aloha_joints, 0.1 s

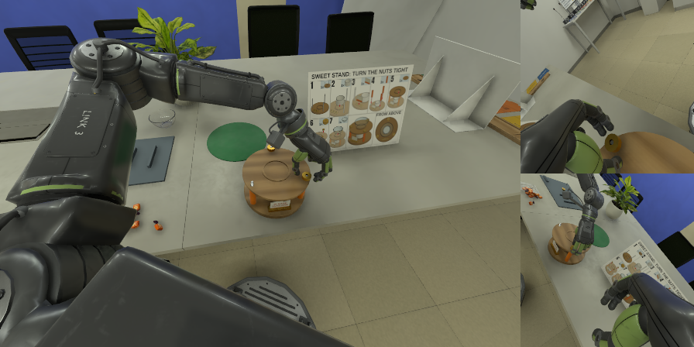R joints 130 67 -97 89 -54 89 151, 423 -320 344, -2 -2 -100, 51 86 -2, 36, tips 15 21 125, 23 72 125, 6 73 125, -10 40 66, -22 39 60. L joints 108 31 -109 102 120 -44 -28, 432 8 132, 0 1 -100, -7 100 1, 38, tips 15 -20 124, 24 -73 125, 6 -73 125, -10 -40 66, -22 -39 59. Torso joints 297. Base. Head 20 50. Camera 94 25 510, 60 22 -77, 34 -94 0
[1.891, 0.549, -1.907, 1.788, 2.096, -0.770, -0.485, 0.39, 0.015, -0.020, 0.124, 0.024, -0.073, 0.125, 0.006, -0.073, 0.125, -0.010, -0.040, 0.066, -0.022, -0.039, 0.059, 2.267, 1.173, -1.695, 1.559, -0.949, 1.558, 2.641, 0.38, 0.015, 0.021, 0.125, 0.023, 0.072, 0.125, 0.006, 0.073, 0.125, -0.010, 0.040, 0.066, -0.022, 0.039, 0.060, 0.297, 0.000, 0.000, 0.000, 0.351, 0.879]

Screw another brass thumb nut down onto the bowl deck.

[2.064, 0.521, -2.103, 1.914, 1.912, -0.550, -0.008, 0.40, 0.015, -0.020, 0.124, 0.024, -0.073, 0.125, 0.006, -0.074, 0.126, -0.010, -0.040, 0.066, -0.021, -0.039, 0.059, 2.268, 1.172, -1.695, 1.558, -0.949, 1.559, 2.640, 0.38, 0.015, 0.021, 0.125, 0.023, 0.072, 0.125, 0.006, 0.073, 0.125, -0.010, 0.040, 0.065, -0.021, 0.039, 0.060, 0.297, 0.000, 0.000, 0.000, 0.351, 0.879]
